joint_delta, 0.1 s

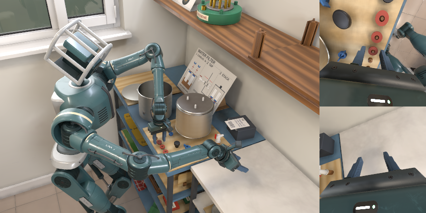R joints 83 28 -86 56 -107 38 15, 755 -182 133, 72 25 -65, 33 -94 0, 60. L joints 113 14 -130 111 -77 52 22, 379 57 34, 0 0 -100, -88 -47 0, 42. Torso joints 381. Base. Camera 452 -1111 1108, -5 81 -59, 100 6 0

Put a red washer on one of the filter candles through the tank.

R501500500500501501500500 L492504504500490505504500 T499
